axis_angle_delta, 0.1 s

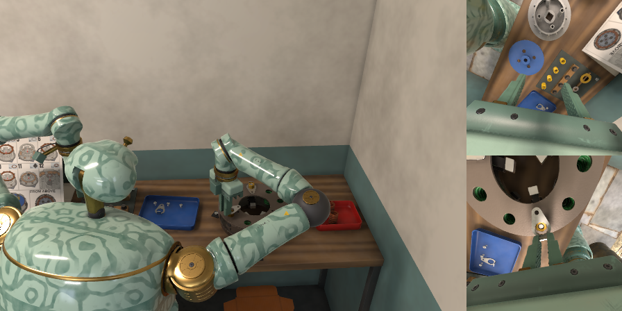R 468 -211 129, -2 1 -100, -66 -75 1, 13. L 359 200 205, 0 0 -100, 77 64 0, 66. Base. Camera -513 -494 991, 81 22 -55, 27 -96 2

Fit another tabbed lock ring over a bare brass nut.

right position: 0.1 0.0 -0.2; rotation: -0.76 -0.63 0.13 0.3; gripper: 0.0
left position: 0.0 0.0 0.0
base: 0.0 0.0 0.0
